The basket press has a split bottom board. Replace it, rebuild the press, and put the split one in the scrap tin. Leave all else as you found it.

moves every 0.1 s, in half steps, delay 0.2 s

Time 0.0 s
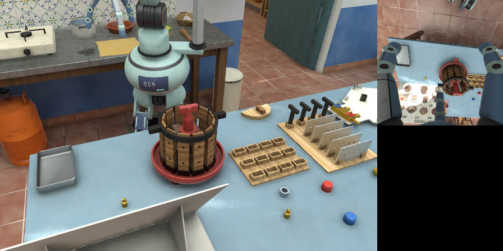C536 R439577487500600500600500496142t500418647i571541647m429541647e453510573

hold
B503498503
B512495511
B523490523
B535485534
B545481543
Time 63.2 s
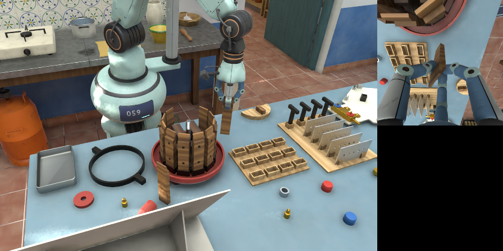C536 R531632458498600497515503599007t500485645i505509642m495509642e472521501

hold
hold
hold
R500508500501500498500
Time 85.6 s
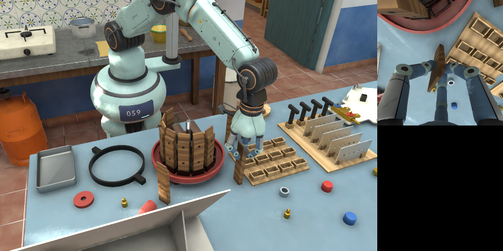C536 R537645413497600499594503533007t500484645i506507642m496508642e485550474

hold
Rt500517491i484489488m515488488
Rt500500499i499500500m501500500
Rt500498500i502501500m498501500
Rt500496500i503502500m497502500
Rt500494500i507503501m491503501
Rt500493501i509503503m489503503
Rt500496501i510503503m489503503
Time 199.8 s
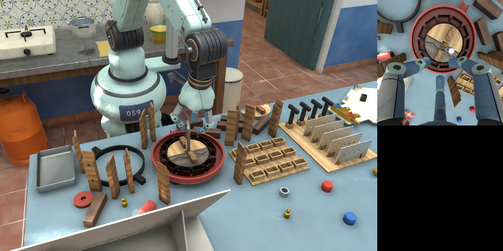C536 R500626423489598517593505535037t500472646i522513646m478513646e466530481

R500572498500500500500
R500542500
hold
R498502500
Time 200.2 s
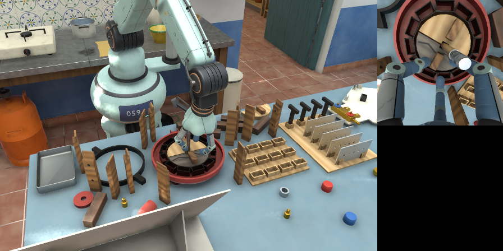C536 R502647424489598519593504537041t500471646i525514647m475514647e471538475

hold
hold
R500510500
R500524500
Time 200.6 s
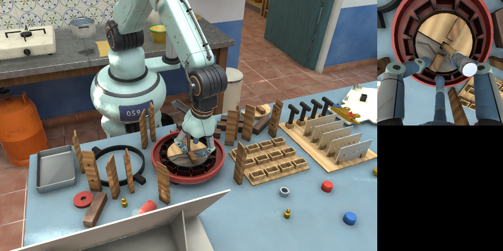C536 R502648424489598518593504537042t500471646i525514647m475514647e471539474

R500532500
R500530500500498500500
R498522500
R500510500
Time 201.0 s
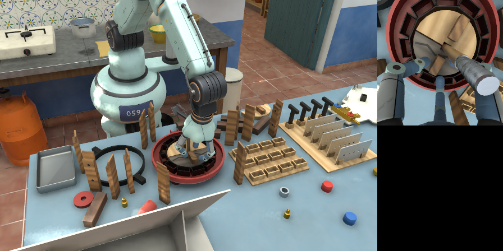C536 R502653424489598518593504537042t500471646i525514647m475514647e472540473

hold
Rt500501500i499499500m501499500
Rt500512500i490494500m510494500
hold
R500502500t500512500i490494500m511494500
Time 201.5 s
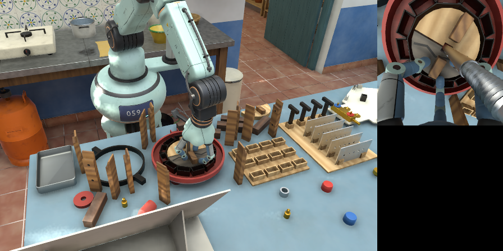C536 R502656424489598518593504537041t500471646i525514647m475514646e472542472

Rt500502499i496498498m504498498
Rt500509495i490493494m510493494
R500500500t500515491i483488488m516488488
Rt500518490i483487488m517487488
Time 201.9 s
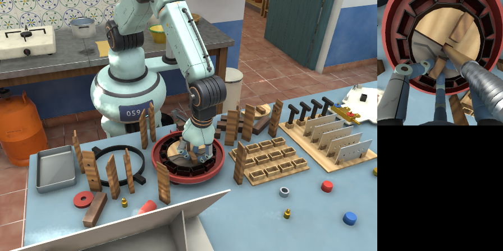C536 R502656424489598518593504537023t500480648i516511647m484510647e472542472

Rt500520490i487487491m513487491
R500500500t500521490i494487495m507488495
R500502500t500519491m506487495
Ri495486494m505486494
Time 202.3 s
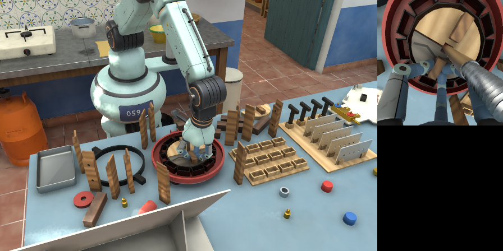C536 R502656424489598518593504537012t500480646i507509642m493509642e472542472

R500502500
Rt500520490i496485494m504485494
hold
Ri497485495m503485495
hold
Ri499484495m502485495
hold
Rt500521489i500484495m501484495
R498494500
R498480500i501484496m500484496
R500468498
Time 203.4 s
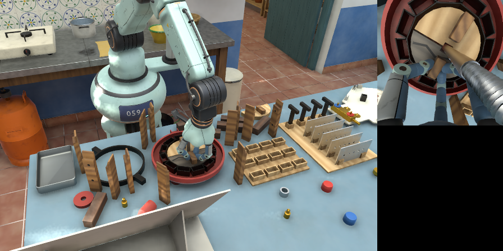C536 R502656424489598518593504537012t500480646i507508643m493508643e473542472

R501464496
R507466486
R511470472
R515468463
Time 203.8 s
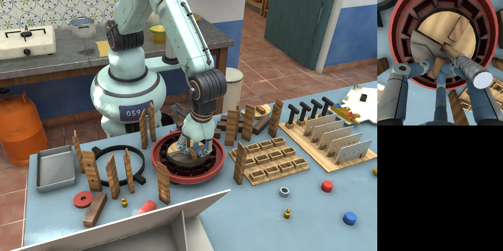C536 R502650424489598518593504537012t500479647i507507643m493507643e471539474

R516458459
R513434470t500523488m499485496
R507408486500498500500
R520436480500484498500
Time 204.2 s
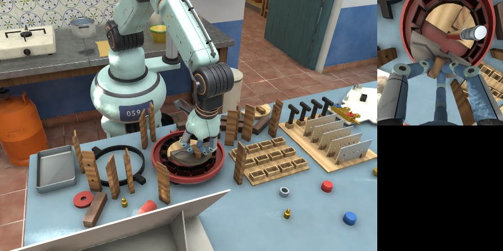C536 R505644418489598518593504537012t500479647i507507643m493507643e472542472

R547508459500466498500
R566564444500456500500
R567588441498454500500
R561592447498456500500
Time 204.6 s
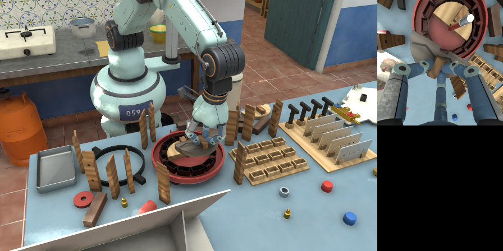C536 R509630412488598517589503545012t500479647i507507643m493507643e474545470

R554592453500460500500
R539580467500472500500
R520566482498486500500
R507540494498494499500
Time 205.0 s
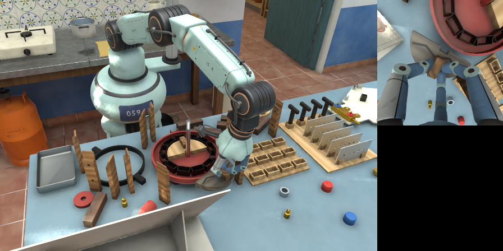C536 R522648400483598513570503572012t500479647i507507643m493507643e486572461

hold
hold
R502502500
R500514500
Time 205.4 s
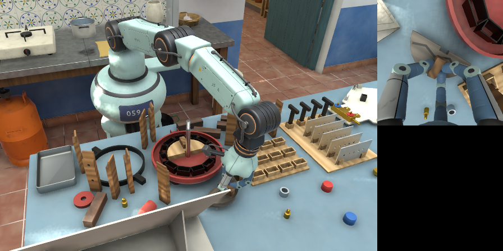C536 R526660396482598511562503579012t500479647i507507643m493507643e488582460

R498522500
R498516500
hold
hold
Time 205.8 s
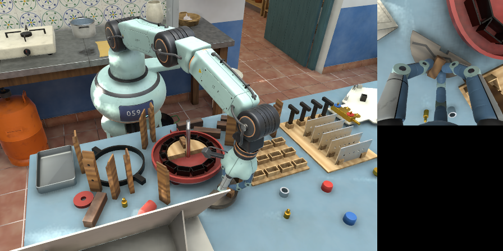C536 R526662396482598510562503578012t500479647i507507643m493507643e488583460

hold
R500500500
R500502500
hold
hold
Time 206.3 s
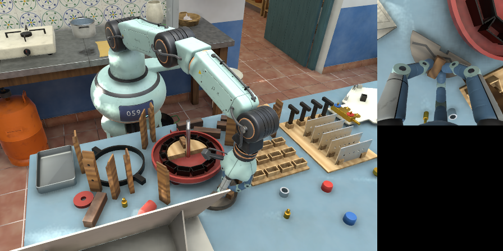C536 R526663396482598510562503578012t500479647i507507643m493507643e488583459

hold
R500500500t500512494i499495498m501495498
Rt500501500i499500500m501500500
Rt500498500i502501500m498501500
Rt500496500i504501500m496501500
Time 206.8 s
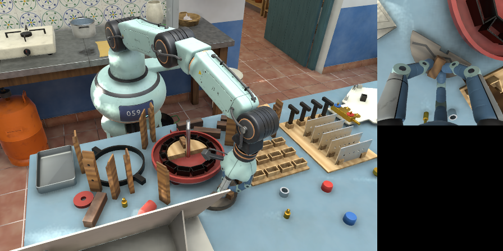C536 R526663396482598510562503578012t500479646i507507643m493507643e488583459

Rt500492499i512505501m487505501
Rt500492499i516506502m483506502
Rt500496500i513505503m487505503
Rt500501500
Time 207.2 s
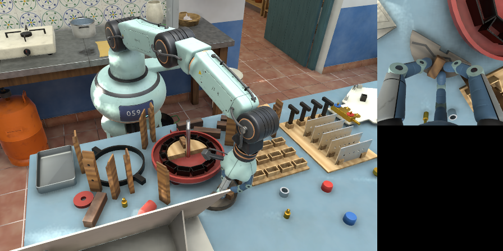C536 R526663397482598510562503578025t500473646i513510644m486510644e488583459

R500498500
hold
R500496500
hold
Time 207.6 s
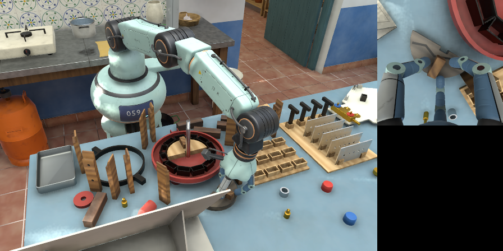C536 R526663396482598510562503578040t500472646i523514646m476514646e488583459

R500484500t500499500i502500500m499500500
R500460500
R500428502
R500398502
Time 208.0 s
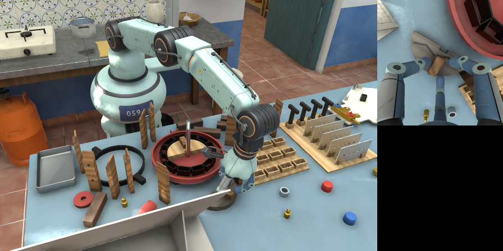C536 R526660396482598510562503578040t500472646i524514646m476514646e488582460

R501380506
R506376515500502500500
R517402543500506500500
R534442582502508501500
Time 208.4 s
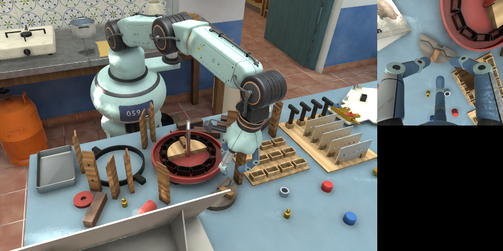C536 R526638397482598510562503578042t500471646i525514646m475514646e487574461

R544474608502510501500
R549486618500512500500
R549488619500514500500
R550488621502514500500
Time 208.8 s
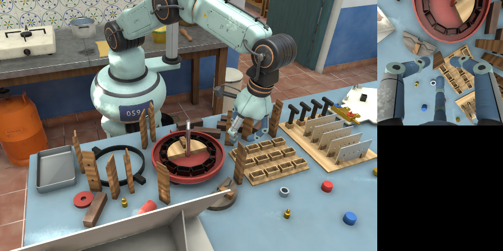C536 R534626416483598511567504574042t500471646i525514646m475514646e488556471

R549488619502512500500
R552488621502512500500
R552490621502514500500
R552490623502514500500
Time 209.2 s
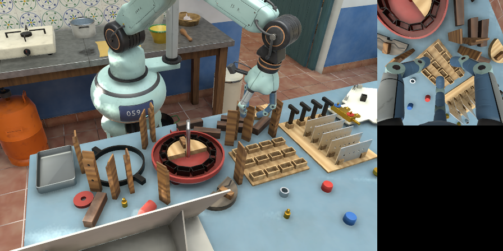C536 R545624442484598512574504567042t500471646i525514646m475514646e489542485

R551490619502512500500
R549490619502512500500
R549488619502512500500
R552488621502512500500
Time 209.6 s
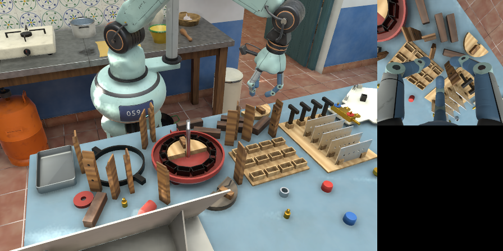C536 R556622469485598514580504560042t500471646i525514646m475514646e491535497

R548498616502512500500
R548512614502512500500
R538544589502510500500
R522590544502506500500
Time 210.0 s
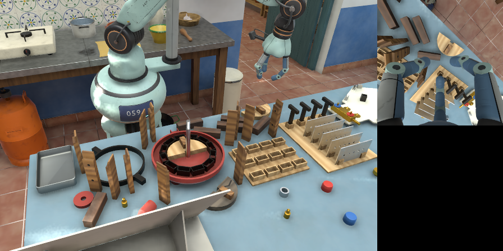C536 R567620495486598515585504552042t500471646i525514646m475514646e495533508

R507620511
R501624498
R500608498
R500578500
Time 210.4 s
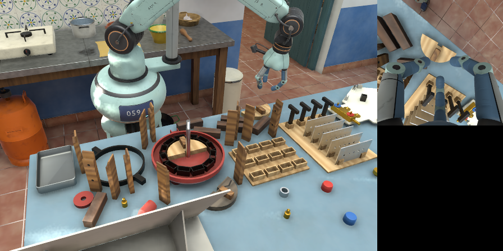C536 R571641504486598517587504549042t500471646i525514646m475514646e502539511

R498550500
R500522498
hold
hold
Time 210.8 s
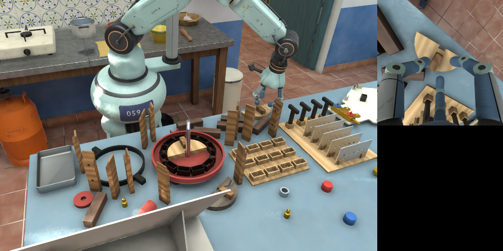C536 R571655504487598517587503549042t500471646i525514646m475514646e508547509

hold
R500514500
R498530499
R498536499
R500530498
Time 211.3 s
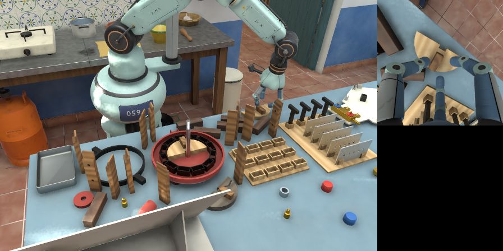C536 R571657504487598517587503549042t500471646i525514646m475514646e508547509

R500518498
hold
hold
Rt500505500i495498500m505497500
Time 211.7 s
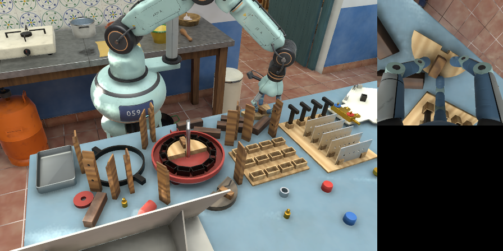C536 R571663504487598517587503549042t500471646i525514646m475514646e510550508

Rt500511500i490495500m510494500
R500502500t500511500i490495500
Rt500510500i491494500m509495500
Rt500503498i495497497m505497497
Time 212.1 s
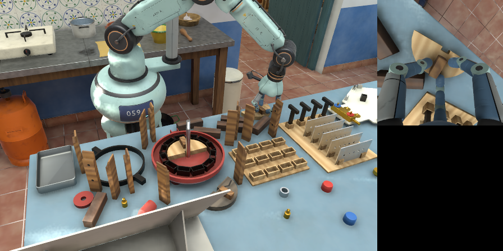C536 R571663504487598517587503549029t500478646i520512647m481511647e510550508

Rt500510494i489492492m512491492
Rt500517490i482487487m518487486
Ri486488490m515488489
Rt500519491i490489494m510488493
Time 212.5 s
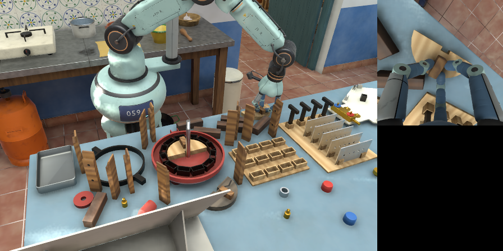C536 R571663504487598517587503549017t500480646i512509644m489509644e510550508

Ri495489496m505488496
R500502500i495488496m504487496
Ri496487495m504486495
R500502500
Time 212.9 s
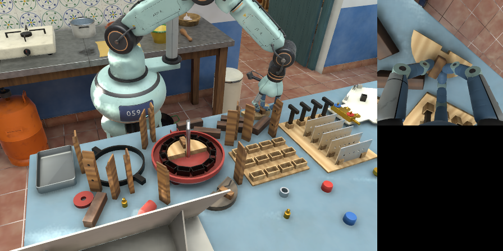C536 R571664504487598517587503549012t500480646i507508642m494508642e510551508

hold
Ri497486495m503485495
hold
Rt500520490i498486495m501485495
hold
Ri499486496m500485496
hold
Rt500521489i500486496m499484496
R500492500
R500472500i501485496m499485496
R500444500500502500500
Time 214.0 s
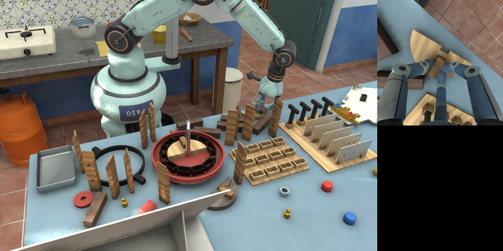C536 R571663504487598517587503549012t500479646i508507643m493507643e510551508

R500418500
R500394498500502500500
R499378496
R495378479500502502500
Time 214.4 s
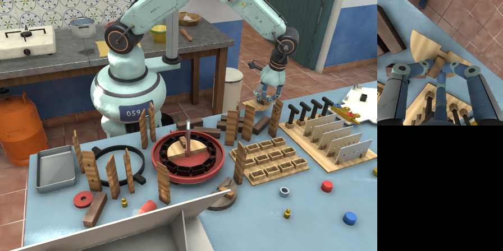C536 R571650504487598517588503548012t500479646i508507643m493507643e507545509

R489392449500504502500
R483420418
R474456393500502500500
R461482380500504500500
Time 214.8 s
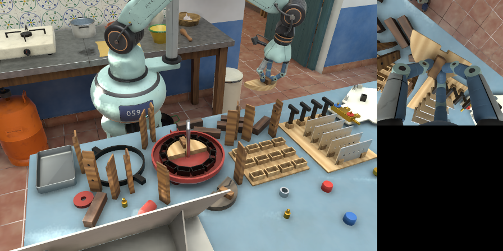C536 R570627498488598517589503546012t500479646i508507643m493507643e499536509

R448490379t500522488i501486497
R438490386
R431490392499502502500
R427490395499504502500
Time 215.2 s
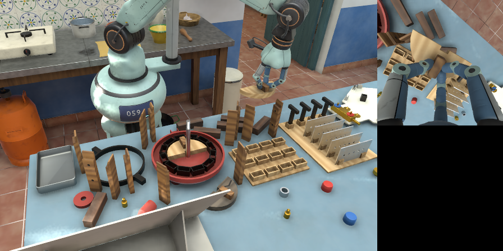C536 R562621474489598518590503544012t500479646i508507643m493507643e493536499

R426490395
R422492396498502500500
R420490397498502500500
R419490403500502500500
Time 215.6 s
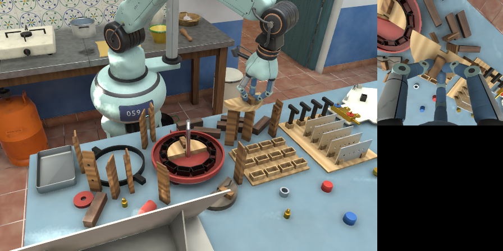C536 R544618447488598518591503542012t500479646i508507643m493507643e486535490

R410492408500504502500
R402496416
R397504427498502500500
R407532443498504500500
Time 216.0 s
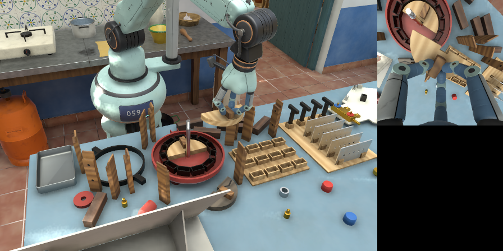C536 R525616426489598519592503540012t500479646i508507643m493507643e478537481

R432576462
R462608479499502502500
R488612493498502500500
R493594512
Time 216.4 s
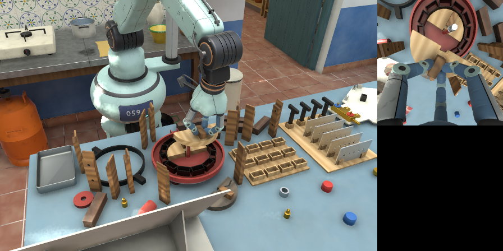C536 R507628415489598519592503538012t500479646i508507643m493507643e471538475

R486562535500502500500
R482538544
R485528539
R490518525
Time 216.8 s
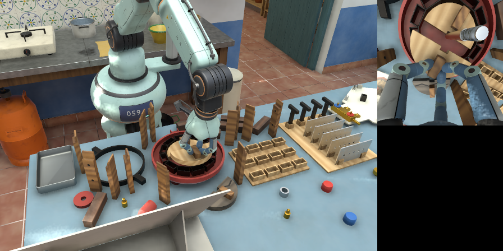C536 R504646419489598519593503537012t500479646i508507643m493507643e472541472

R497508511
hold
hold
hold
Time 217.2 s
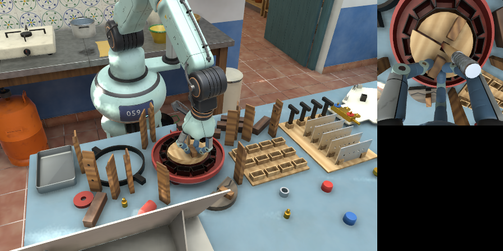C536 R502649424490598518593503537012t500479646i508507643m493507643e471539474

R500502500m498486497
R500506500500500502500
R502510501502500501500
R502512501502502501500
R500512500
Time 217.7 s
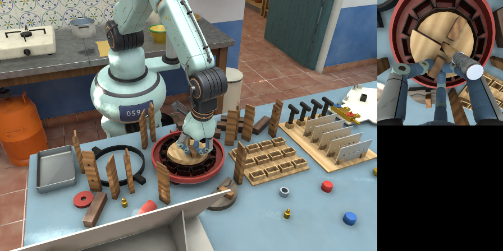C536 R502650424489598519593504537012t500479646i508507643m493507643e471539474

R500510500
R500510500
R500510500
R500510500
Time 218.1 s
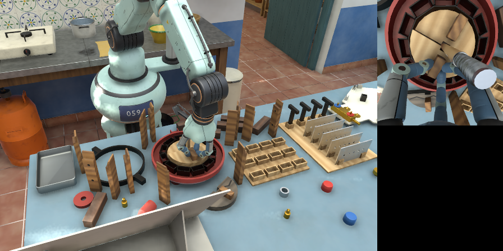C536 R503652424489597520593504536012t500479646i508507643m493507643e472541472

R500510500
R500510500
R500510500
R500508500
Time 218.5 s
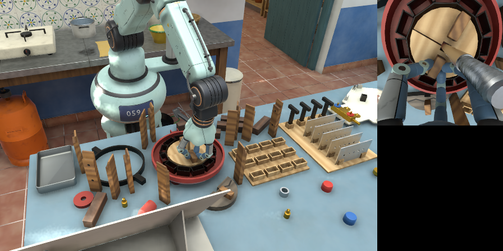C536 R503655424489597520593504536012t500479646i508507643m493507643e473542472

hold
Rt500519491i488491491m512491491
hold
R500504500t500517492i490492492m510491492
R500502500t500507497i496495497m504495497
R500500500t500499500i502499501m498499501
R500498500t500497500i504500501m496501501
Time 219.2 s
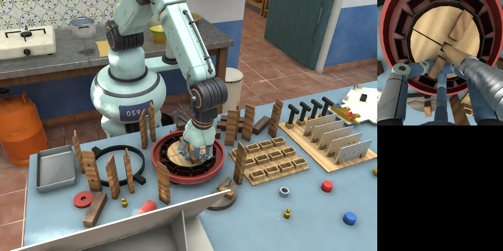C536 R503656424488597520593504536011t500479646i507508642m494508642e473543471

R500498500t500495500i505501501m495501501
R500498500t500492500i513505502m486505502
R500496500t500493500i516506503m485505503
Rt500498501i512505503
Rt500501500
